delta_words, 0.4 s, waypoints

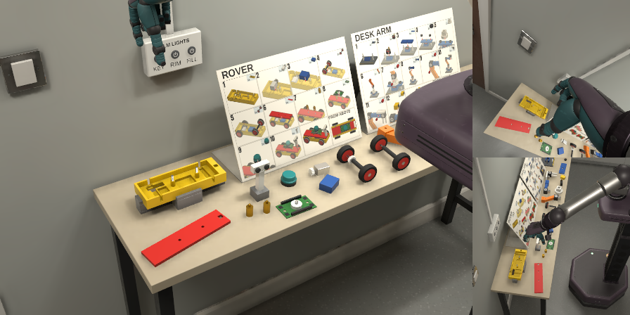R -160 401 920, 0 100 0, -51 0 86, 57, tips 15 -4 125, 15 92 126, 6 44 74, -10 40 67, -21 39 60. Base. Camera 884, 0 57 82, 100 1 0

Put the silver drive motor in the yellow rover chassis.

R right 60 down 62 away 43 tipaway 0 close 24t500518500i500483500m500500500r500500500l500500500
